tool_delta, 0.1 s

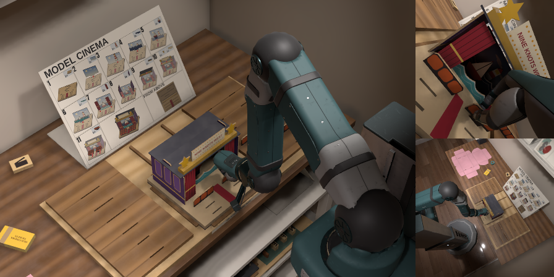R 49 1318 1112, 5 92 38, -68 -25 69, 0, tips 16 39 124, 16 52 126, 6 45 62. Base. Camera 1380, 0 73 69, 100 0 0

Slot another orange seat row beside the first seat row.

R501501505t502507498i502491497m500500500 B500500500
